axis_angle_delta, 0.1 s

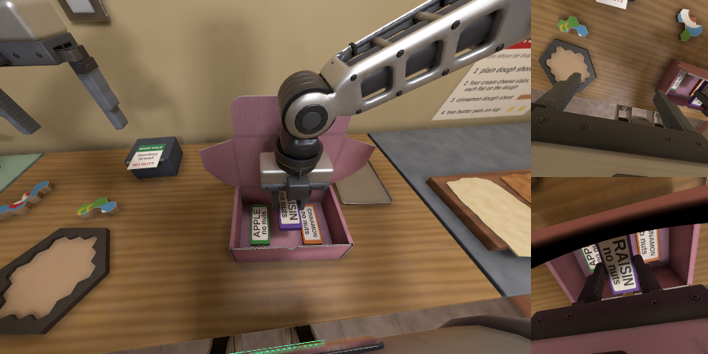R 315 -77 905, 0 0 -100, -7 -100 0, 44. L 369 237 1081, 0 0 -100, 0 -100 0, 110. Base. Head -6 48. Camera 118 -8 1213, 66 -7 -74, -11 -99 0

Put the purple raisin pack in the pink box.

right position: 0.0 -0.1 -3.2; gripper: 4.1
left position: 0.0 0.0 0.0
base: 0.0 0.0 0.0
